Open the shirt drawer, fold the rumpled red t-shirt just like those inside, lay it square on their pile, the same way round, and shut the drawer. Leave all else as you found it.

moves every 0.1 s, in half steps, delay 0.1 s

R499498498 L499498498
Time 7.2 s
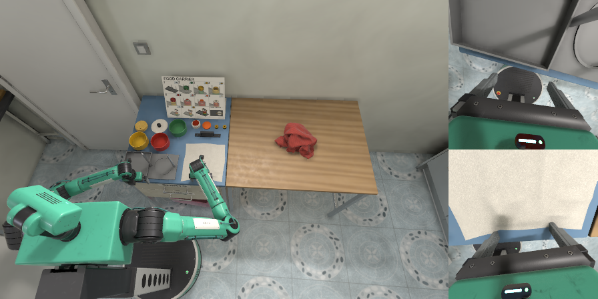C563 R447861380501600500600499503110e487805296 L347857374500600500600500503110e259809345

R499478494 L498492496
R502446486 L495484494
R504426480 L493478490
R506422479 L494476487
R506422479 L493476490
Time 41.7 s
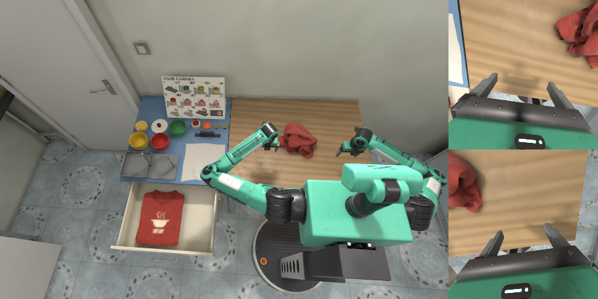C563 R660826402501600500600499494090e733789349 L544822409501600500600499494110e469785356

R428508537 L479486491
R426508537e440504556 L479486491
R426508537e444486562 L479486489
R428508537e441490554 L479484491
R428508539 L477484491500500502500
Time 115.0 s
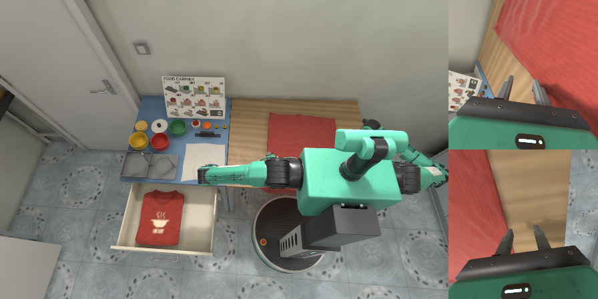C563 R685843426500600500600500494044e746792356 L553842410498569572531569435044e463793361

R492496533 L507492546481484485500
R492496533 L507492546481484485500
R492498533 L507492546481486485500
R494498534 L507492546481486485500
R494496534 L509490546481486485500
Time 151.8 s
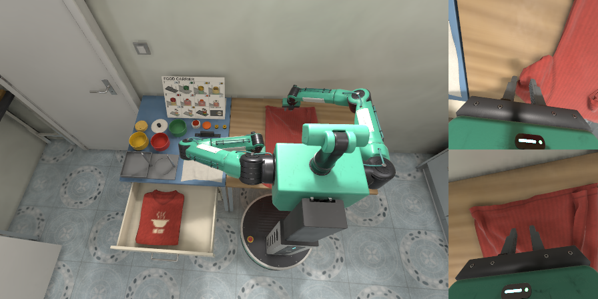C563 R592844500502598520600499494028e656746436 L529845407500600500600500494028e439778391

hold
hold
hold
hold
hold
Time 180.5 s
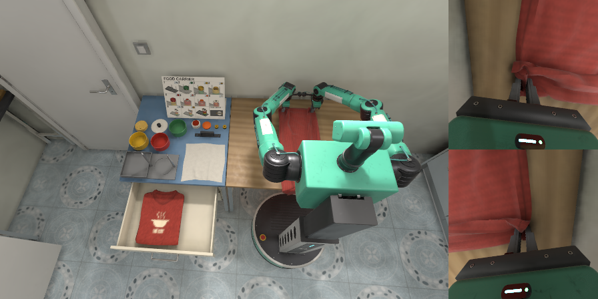C563 R639861507500600494506506600011e678765435 L588862509500600495494495400012e538778439

hold
R502504496500500500497 L500504496
L500504496500500500495
R499504492 L500504494500500500495
R501504490 L499504490
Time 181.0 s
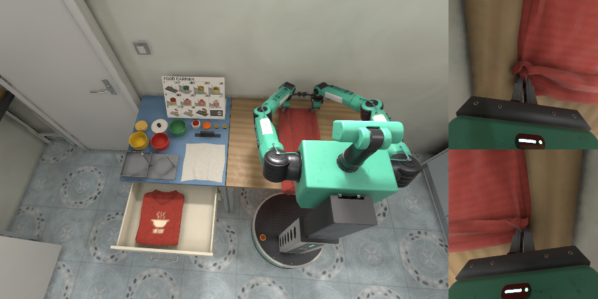C563 R639861507500600495506505600004e678765435 L588861509500600494494494400005e538778439

R501502488 L497504488
R501502488498500500490 L497502488
L499502490500500502490
R500504494 L500504494
hold
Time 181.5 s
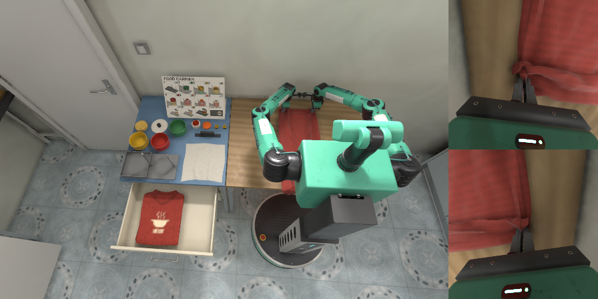C563 R639861506499600494506506600003e680765435 L588861508499600495494495400004e536778438

L500502496
hold
hold
R499488486 L499486488
R498472476 L499470480
R500464470502500500500 L496462474
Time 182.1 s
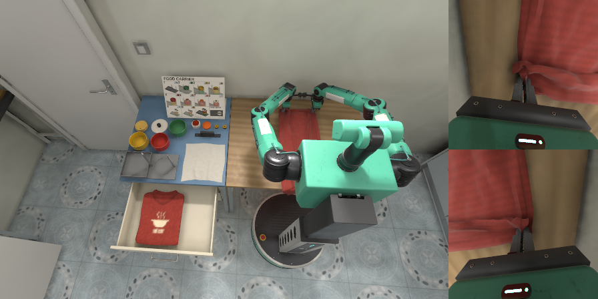C563 R639859504500600494506506600003e681764435 L588860507499600495494495400004e535778438

R500464466 L498462468502500498500
R500466464502500500500 L498466466
R498466466502500500500 L496468466502500500500
R498468466502500500500e526470498 L498468466
R498468466502500500500 L498468466502500500500
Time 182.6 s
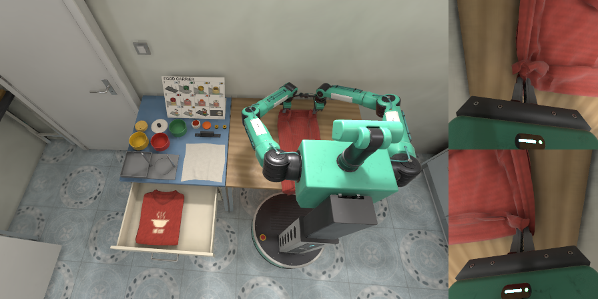C563 R639850496500600496506504600003e693755434 L587851499499600497494497400004e522776437

R500468466 L498468468
R500468464502500500500 L496468468
R500468466 L498468466502500498500
R498468466502500500500 L498468466e474486498
R498468466502500500500 L498468466502500500500
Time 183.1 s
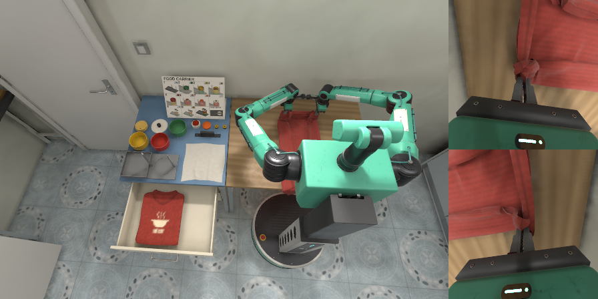C563 R638842487500600499506501600003e702747433 L586842490500600499494499400004e513774436

R498472468502500500500 L498470470
R501482480 L499482480
L499492492500500500500
R500498498
hold
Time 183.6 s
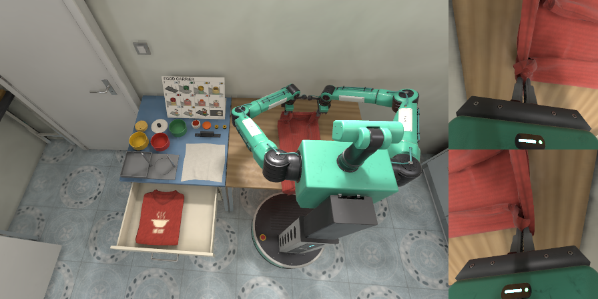C563 R638837482500600500506500600003e706743432 L586837485500600500494500400004e508771435

hold
hold
hold
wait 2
R499480478 L499480478
R497462458e516468495 L499462460
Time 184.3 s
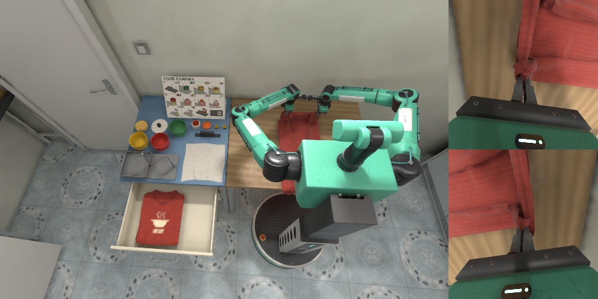C563 R638837482500600500506500600003e706743432 L586837485500600499494499400004e508771435

R497452452e516464495 L497452452
R497452452 L497452450
R497454454 L497454454
R497454454 L499454454
R499456452 L497456454
